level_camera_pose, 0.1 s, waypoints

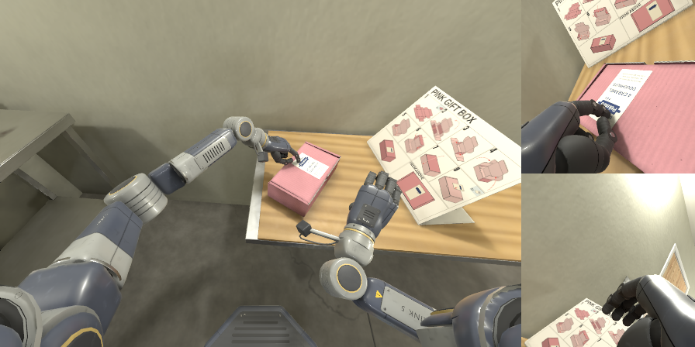R 270 396 295, 50 47 73, 26 -88 39, 50, tips 15 14 125, 21 79 126, 4 80 126, -13 80 122, -28 82 110. L 75 516 494, 14 99 5, -91 15 -38, 0, tips 33 -78 94, 31 -110 121, 5 -40 64, -10 -38 59, -22 -37 55. Base. Head 0 49. Camera 1365, 0 75 66, 100 0 0
R567599324550547573526412539050t500500500i500500500m500500500r500500500l500500500 L519629373514599505409515462000t500500500i500500500m500500500r500500500l500500500 B500500500 E500500

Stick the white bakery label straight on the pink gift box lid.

R568599324549548573527412540050m500499500l500499500 L524630379513599505409514462000i496504502r500501500l501500500 B499499500 E503500
